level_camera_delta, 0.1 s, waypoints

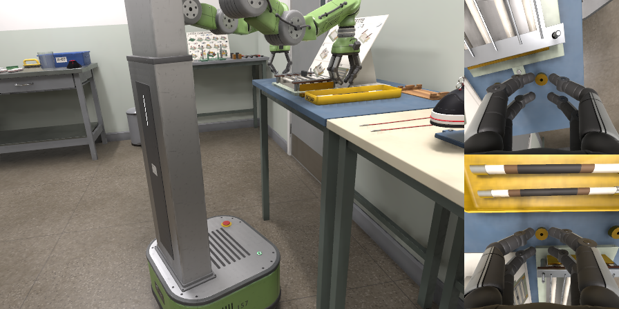R 400 185 1220, 1 100 0, -98 1 -18, 21, tips 18 -18 146, 18 19 146, -18 18 147, -18 -18 147. L 214 185 1566, 1 100 0, -100 1 9, 21, tips 18 18 146, 18 -18 146, -18 -18 146, -18 18 146. Base. Camera 1055, -2 35 94, 100 6 0

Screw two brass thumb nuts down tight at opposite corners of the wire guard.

R500513500499500500499t500500500i500500500m500500500r500500500 L501513499500500500499i500501500m500500500r500500500 B500499500
